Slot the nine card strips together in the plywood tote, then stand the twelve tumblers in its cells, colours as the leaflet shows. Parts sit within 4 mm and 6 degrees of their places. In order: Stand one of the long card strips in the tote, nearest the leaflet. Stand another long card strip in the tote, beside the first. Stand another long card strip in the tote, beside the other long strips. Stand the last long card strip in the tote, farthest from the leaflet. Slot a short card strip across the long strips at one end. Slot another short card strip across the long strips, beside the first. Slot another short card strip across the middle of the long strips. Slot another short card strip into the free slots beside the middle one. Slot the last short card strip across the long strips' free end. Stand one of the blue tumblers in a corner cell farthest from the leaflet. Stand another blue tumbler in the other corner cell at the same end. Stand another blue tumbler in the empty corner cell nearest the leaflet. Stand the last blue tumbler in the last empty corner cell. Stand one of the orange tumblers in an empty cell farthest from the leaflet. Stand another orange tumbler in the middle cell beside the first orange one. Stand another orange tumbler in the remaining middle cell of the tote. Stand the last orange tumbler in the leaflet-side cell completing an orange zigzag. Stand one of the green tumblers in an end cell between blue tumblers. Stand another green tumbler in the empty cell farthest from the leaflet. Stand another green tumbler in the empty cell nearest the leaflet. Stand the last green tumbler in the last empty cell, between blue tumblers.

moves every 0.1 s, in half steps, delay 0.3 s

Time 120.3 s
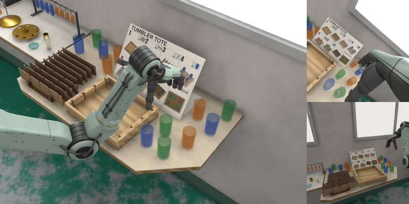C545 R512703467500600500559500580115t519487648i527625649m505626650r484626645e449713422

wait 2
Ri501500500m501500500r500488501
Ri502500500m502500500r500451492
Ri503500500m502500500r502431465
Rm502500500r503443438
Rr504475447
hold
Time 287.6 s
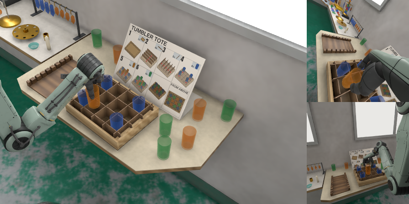C545 R444742511500600500494500600031t519521649i519589649m508554576r487551567e390726438

R501544498
R501554498
R500554500
R500550500
R499540498
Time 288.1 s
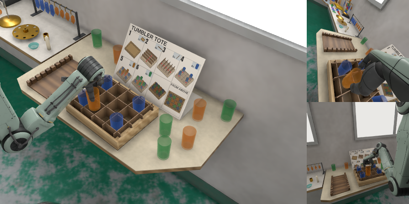C545 R444748510500600500494500600031t519521649i519589649m508554576r487551567e387726436

R499528498
R500518500
R500508500
R500502500
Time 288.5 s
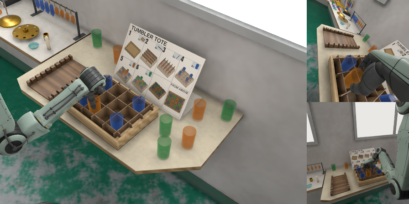C545 R444758510500600500494500600031t519521649i519589649m508554576r487551567e384727434

hold
hold
R500504500t500506499i501494499
Rt500501500i500499500
Rt500499500i500501500
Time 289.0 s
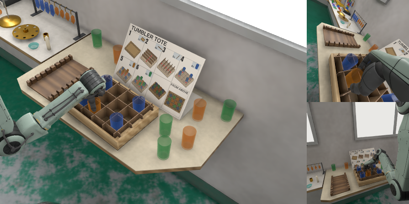C545 R444760510500600500494500600031t519521649i519589649m508554576r487551567e383727433

R499502498t500499500
R499498498t500499500i500501500
R500492500t500498500
R499468504t500495500i500504500m500500501r500500501
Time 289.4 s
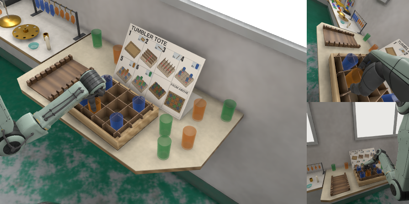C545 R444760510500600500494500600033t519520649i519591649m508554576r487551567e383727433

R498444515501500498500t500492500i500508500m500499506r500498506
R497446547501500496500t500493500i500508500m500498509
R496462580500500494500m500498509r500499507
R495480599500502492500m500500507r500499507
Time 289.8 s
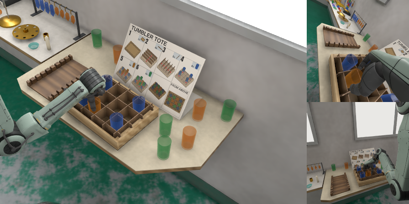C545 R444755511500600500494500600038t519517649i519594650m508554576r487551568e385726435

R496494603501502489500
R498500602501500489500m500501503
R500500602502500491500r500500501
R506500602504502491500r500500501
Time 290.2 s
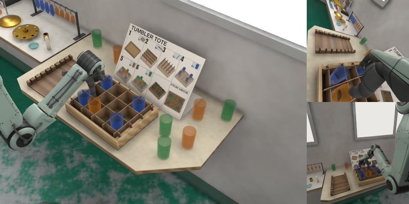C545 R443748529506600500495501600046t519511649i519601650m508552588r487549578e393725444

R510500603503502489500
R512500603503502489500t501500500
R516500601503502489500
R520500600503502489500
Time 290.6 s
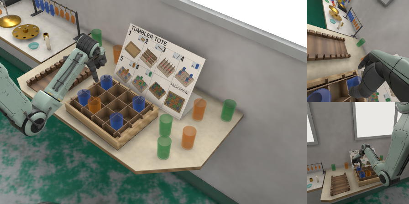C545 R445748552513599499496501600047t519511649i519601650m508553590r487548579e399722458

R524500599503500489500
R530500600503500489500
R533500597503502489500
R533500595503502489500
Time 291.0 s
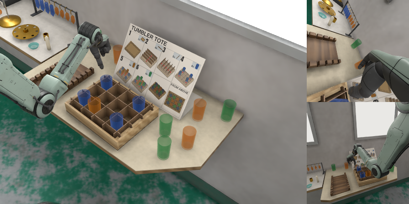C545 R449748575521598499497501600047t520511649i519601650m508553590r487548580e404715475

R536502590503500489500
R535506580504500491500
R530512569504500491500
R524520549504500493500
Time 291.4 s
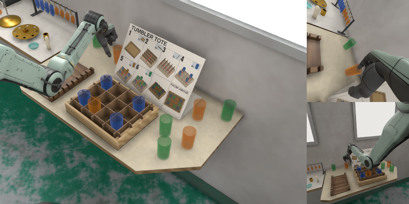C545 R456748596529596499498501600047t520511649i519601650m508553590r487548580e410703492

R514528527
R507526510501500498500
R504514501
hold
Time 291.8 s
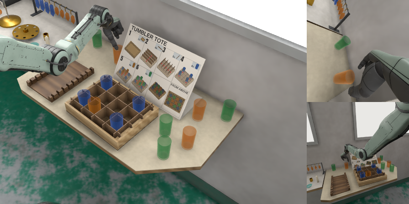C545 R462751610533594500498501600047t520511649i519601650m508553590r487548580e413693502

R501502498502500499500
hold
hold
R499520498t500504500i501495500
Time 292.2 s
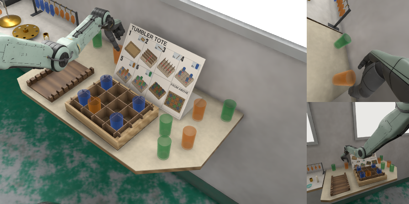C545 R463754611534594500498500600047t520511649i519601650m508553590r487548580e413693502

R499538496t500506500i501494500
R499540496i501494500
R499528498t500505500i500495500
R499514498t500504500i500496500
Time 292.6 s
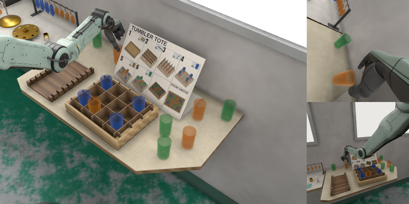C545 R463757610534594501498500600043t520513649i519598650m508553590r487548580e413693502

Rt500504500i500496500
Rt500504500i500496500
Rt500504500i500501500
Rt500502500i500498500
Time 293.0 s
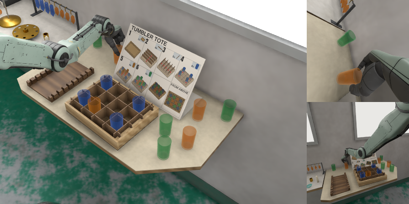C545 R463762610534594501498500600034t520519649i520592650m508553590r487548580e413692502

Rt501506499i501492499m500500497r500500497
R500500500t501510498i502486498m500499496r500500496
Rt500511498m500500496
Rt500513498i501487498m500500496r500500497
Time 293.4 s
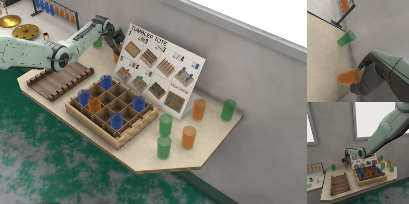C545 R463762610534594501498500600032t519521649i520592650m508553590r487548580e413692502

Rm500500496r500500497
Rm500500496r500500497
R500494500t501512499i501488499m500500496r500501497
R500468500m500500496r500501497
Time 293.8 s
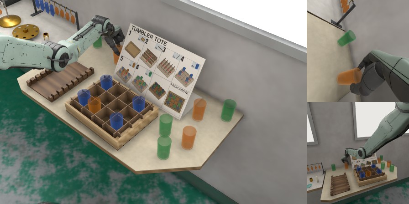C545 R463762610534594501498500600031t519521648i520590649m508553584r487549575e413692502

R500436500
R500410500m500501497r500501497
R499398498
R497396490
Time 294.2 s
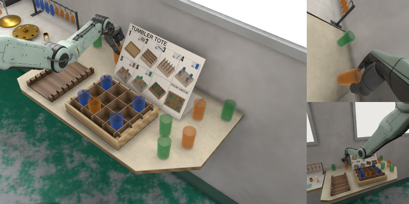C545 R463758610534594501498500600031t519521649i519590650m508553579r487549571e413694501

R492404479t501513498r500502499
R484436457
R476464436
R473482420498498501500
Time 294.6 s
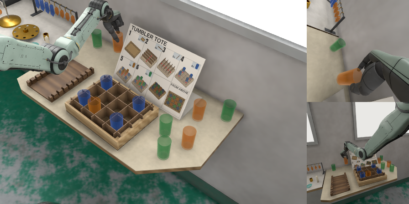C545 R462736608535594502498499600031t519521649i519590650m508554576r487551568e412695500

R472492408
R472500402
R476502399
R481502397496498501500
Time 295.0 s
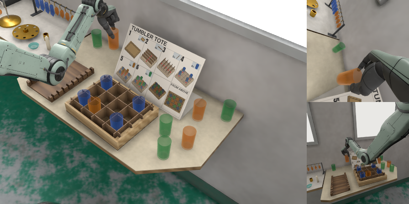C545 R457728594535594502497499600031t519521649i519590650m508554576r487552568e408706488

R485502396
R491502394
R495502395498498501500
R502500396
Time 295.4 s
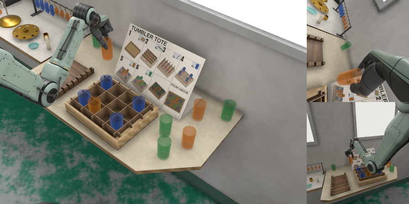C545 R452728571535594503496499600031t519521649i519590650m508554576r487552568e403717471

R508500396
R512504397496498501500
R516506396
R516522410
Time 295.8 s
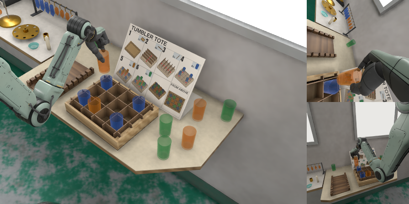C545 R451728548535594503495498600031t519521649i519590650m508554576r487552568e398723455

R512546432
R507556459498500501500
R503550482
R501532496
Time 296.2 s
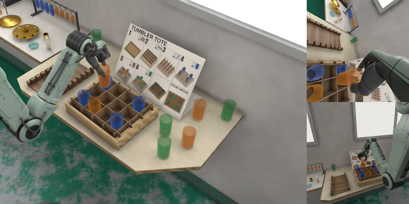C545 R454732527535594503494499600031t519521649i519590650m508554576r487552568e392726442

R500512500
R500502500
hold
hold
